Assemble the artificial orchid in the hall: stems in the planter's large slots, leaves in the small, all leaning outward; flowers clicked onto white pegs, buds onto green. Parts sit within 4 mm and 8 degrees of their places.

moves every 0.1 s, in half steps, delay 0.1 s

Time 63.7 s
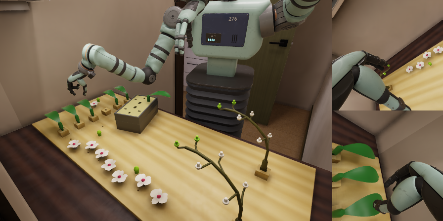C530 R401582439493599514401494490018t513518604i513559605m505537562e476576478 L514524382500600500541500591081t513510603i518411604m503411605e597479384

R503500489496464495500t501507499i501493499m500500499
R502500487496464495500t499494502i499507502m500500501
R502500487496464493500
R503502489496464493500m500500501
R501502489496462495500
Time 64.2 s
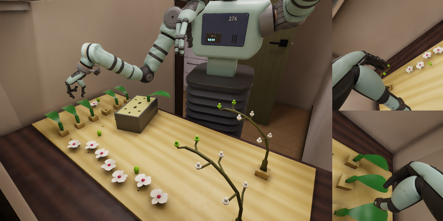C530 R401583435495599509410499457016t513520605i513559605m505537562e473575484 L514524382500600500541500591081t513510603i518411604m503411605e597478384

R501500487496462495500t500499500i500501500
R501500487496464495500
R503502489496464495500
R503504489496464495500
R501504487496464495500
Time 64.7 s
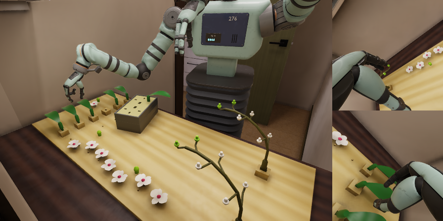C530 R401585432497600505431501428018t512518605i513560605m505537562e468573488 L514524382500600500541500591081t513510603i518411604m503411605e597478384

R501504487495464497500
R501504487495464497500
R501504489497464497500
R501506489496464495500
R501508487494464495500
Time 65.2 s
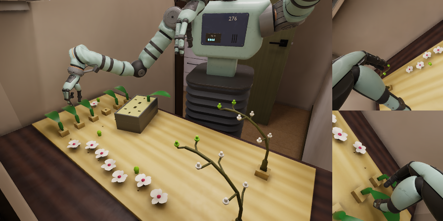C530 R401587428500600501460501409018t512518605i513560605m505537562e463570489 L514524382500600500541500591081t513510603i518411604m503411605e597478384

R501510489495464497500
R500508492498466499500
R500508492498468499500
R500510492498476499500
R502512493498484499500
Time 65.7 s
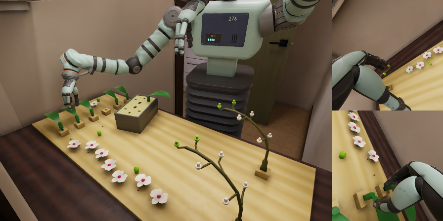C530 R400591425503600498491498400018t512518605i513560605m505537562e458564487 L514524382500600500541500591081t513510603i518411604m503411605e597478384

R503514495498492501500
R503514497
R504508501
hold
R502496501
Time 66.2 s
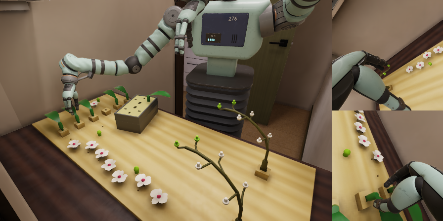C530 R400595424503600497496497400018t512518605i513560605m505537562e458563485 L514524382500600500541500591081t513510603i518411604m503411605e597478384

hold
R502498501
R503506503
R505514503500498500500
R504524501
R504530501
R504526501
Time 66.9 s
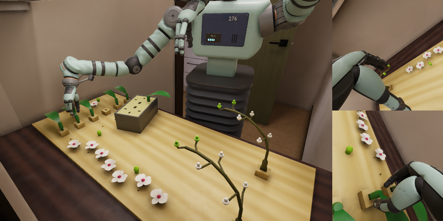C530 R400599424504600497497497400018t512518605i513560605m505537562e459564485 L514524382500600500541500591081t513510603i518411604m503411605e597478384

R504516501
hold
R502498501
Rt500504500i500497500
Rt500506500i500495500
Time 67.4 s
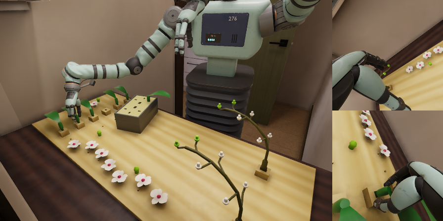C530 R400604424504600497497497400018t512518605i513560605m505537562e459565485 L514524382500600500541500591081t513510603i518411604m503411605e597478384

Rt500506500i500495500
Rt500505500i500494500
Rt500505500i500494500
Rt500505500i500494500
Rt500505500i500497500
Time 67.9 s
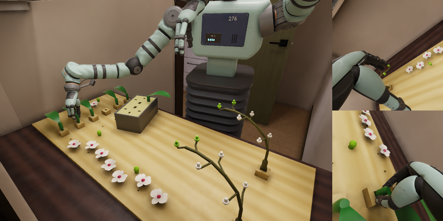C530 R400604424504600497497497400006t513526605i513553606m505537562e459565485 L514524382500600500541500591081t513510603i518411604m503411605e597478384

Rt500505500i500499500
Rt500504499i501494498
Rt501507497i502489496m500500498
Rt501510496i502485495m500500497
R502490501i502487496
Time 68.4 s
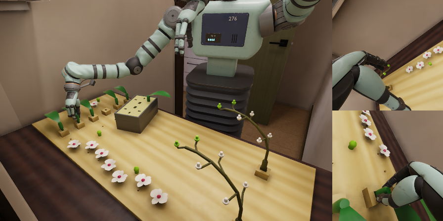C530 R400604424504600497497497400003t513529605i513551605m505537561e459565485 L514524382500600500541500591081t513510603i518411604m503411605e597478384

R502482501m500500497
R502474501m500500497
R502468501
R502466501
R502468501m500500497
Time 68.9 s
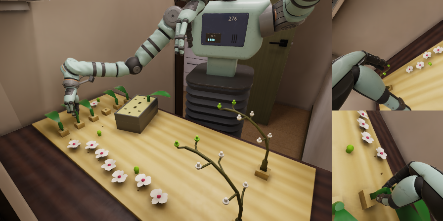C530 R400599424503600497497497400002t513529604i513550605m506537557e459564485 L514524382500600500541500591081t513510603i518411604m503411605e597478384

R502480501
R502490501
Rm500500498
hold
R504494501
R502484501
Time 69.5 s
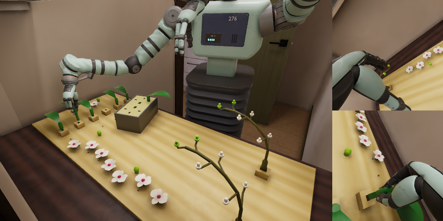C530 R400595424504600497497497400002t513529604i513549605m506537553e458563486 L514524382500600500541500591081t513510603i518411604m503411605e597478384

R502474501e497494490
R502464499
R502462501
R502468501
R502476501
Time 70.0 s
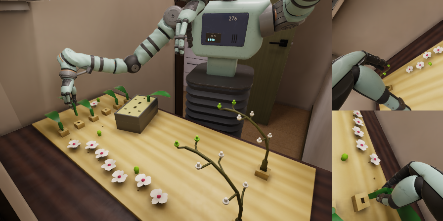C530 R400589424503600497497497400002t513529604i513549605m506537553e457562485 L514524382500600500541500591081t513510603i518411604m503411605e597478384

R502484501
hold
hold
hold
R504492501498494501500
R504488501497488503500
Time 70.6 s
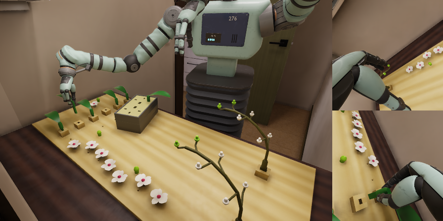C530 R400586424504600497497497400002t513529604i513549605m506537553e456561485 L514524382500600500541500591081t513510603i518411604m503411605e597478384

R507484502493482504500
R511482503491474505500
R516480504491468507500
R520480505490466509500
R520482505490466509500
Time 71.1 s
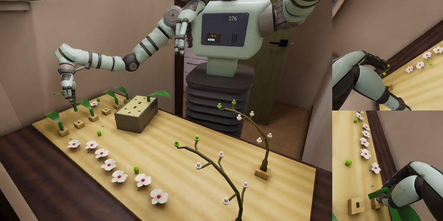C530 R402583424501600491517491402002t513529604i513549605m506537553e455560485 L514524382500600500541500591081t513510603i518411604m503411605e597478384

R522484504490466509500
R524484504490464509500
R523484502491464511500
R523486502493464510500e500496492
R526488503493464510500
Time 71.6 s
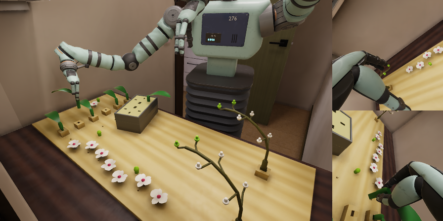C530 R407580424495598481549486414002t513529604i513549605m506537553e454559486 L514524382500600500541500591081t513510603i518411604m503411605e597478384

R526488503493466510500
R526488503495466512500
R526488503496464514500t502510497i502491497m500501499
R526488503496464514500
R528488502495466512500
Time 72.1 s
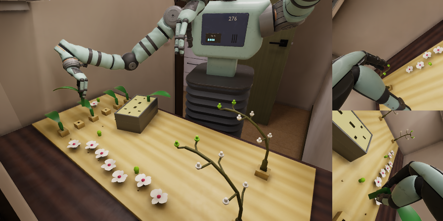C530 R413577424492596473576489437002t513529604i513549605m506537553e454559486 L514524382500600500541500591081t513510603i518411604m503411605e597478384

R528490502496466514500
R528490502496466514500
R528492502498466513500e491490511
R528492502498464515500e487486514
R530492502498464515500e485484515
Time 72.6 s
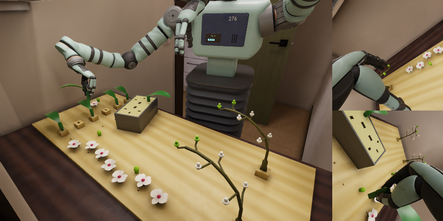C530 R420575424489594467594498465002t514529604i514549605m506538552e452557489 L514524382500600500541500591081t513510603i518411604m503411605e597478384

R529492500500466515500e487484512
R529492500500466515500e487482512
R532492501500466515500e488484508
R532494501500466515500e490484507
R530494502502466516500e487480506
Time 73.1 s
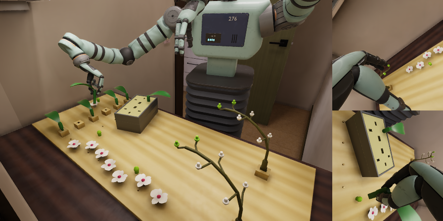C530 R427574424487592462599513497002t514529604i514549605m506538552e449553493 L514524382500600500541500591081t513510603i518411604m503411605e597479384

R531494499502466516500e487476504
R531494499502466514500e486476502
R532494501504466513500e489478497
R532496501506466515500e488476495
R533494499506464515500e488474493
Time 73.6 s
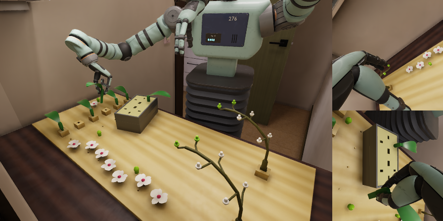C530 R435574424487591461592526530002t514529604i514549605m506538552e446548495 L514524382500600500541500591081t513510603i518411604m503411605e597479384

R533496499506466513500e488470493
R533496499506466513500e488472489
R533496499508466512500e491476484
R533498499508466512500e491474482
R532496497510466512500e492470479
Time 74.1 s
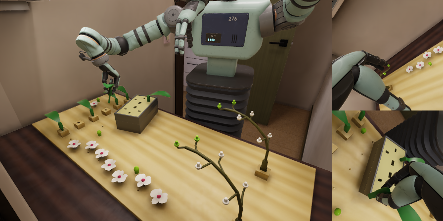C530 R443574423487592462573535559002t514529604i514549605m506538552e442540493 L514524382500600500541500591081t513510603i518411604m503411605e597479384

R533498499512464511500e493468475
R533498499512466511500e494470473
R533498499511466509500e496468470
R534498496512466507500e496464466
R534500496514466506500e499462461
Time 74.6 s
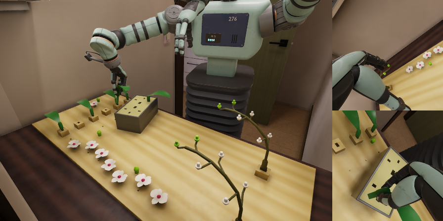C530 R452574423489594468545534583002t514529604i514549605m506538552e440531487 L514524382500600500541500591081t513510603i518411604m503411605e597479384

R533502499514466506500e503470460
R534500496516466504500e507474459
R534502496515466502500e508472456
R534502496515466502500e510470454
R532504497516466499500e512472455
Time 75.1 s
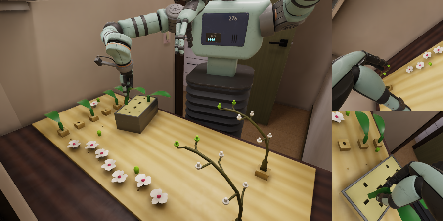C530 R460576422493597478514523596002t514529604i514549605m506538552e441522476 L514524382500600500541500591081t513510603i518411604m503411605e597478384

R530504497518468497500e517474449
R530506496518470497500t502511497e518478453
R528510496515472496500e519488457
R522508498513476494500e517490466
R515508500511482495500e513492473
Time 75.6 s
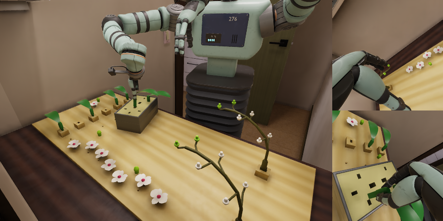C530 R468579421500600493484507599002t514529604i514550605m506538552e445516464 L514524382500600500541500591081t513510603i518411604m503411605e597478384

R509508502508488498500e510496483
R504508501504494499500e507500488
R502502499
hold
hold
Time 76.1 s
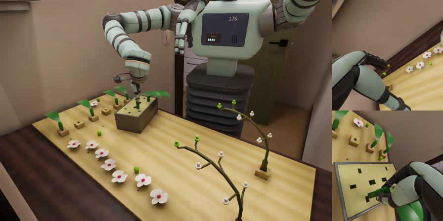C530 R470581421503600500475501597002t514530604i514550605m506538552e447514460 L514524382500600500541500591081t513510603i518411604m503411605e597478384

R503500497498498499500
R505504494497496497500
R505504496497498497500
R505506503
R504506507
